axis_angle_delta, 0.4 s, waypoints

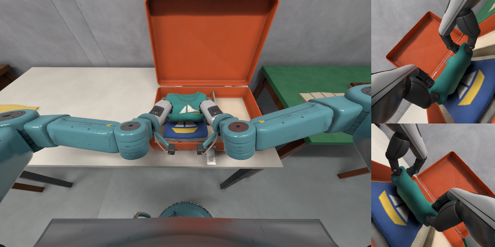R 478 -73 112, 44 1 -90, 86 28 42, 5, tips 17 40 122, 20 60 125, 4 60 125. L 478 72 112, 43 -1 -90, -86 28 -42, 4, tips 15 -40 122, 21 -59 124, 4 -60 124. Base. Head 0 54. Camera 174 0 491, 58 0 -81, 0 -100 0

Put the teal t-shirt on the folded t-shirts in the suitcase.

right position: -1.0 0.0 -1.2; rotation: -0.01 1.00 -0.01 1.6; gripper: 0.0; thumb: 0.0 1.1 -0.4; index: 0.0 -1.1 -0.4; middle: 0.0 -0.4 -0.1
left position: -1.0 0.1 -1.2; rotation: 0.02 1.00 -0.01 1.3; gripper: 0.0; thumb: 0.2 -1.0 -0.4; index: 0.0 0.8 -0.2; middle: 0.0 0.3 -0.1
base: 0.0 0.0 0.0
head: -0.1 0.0
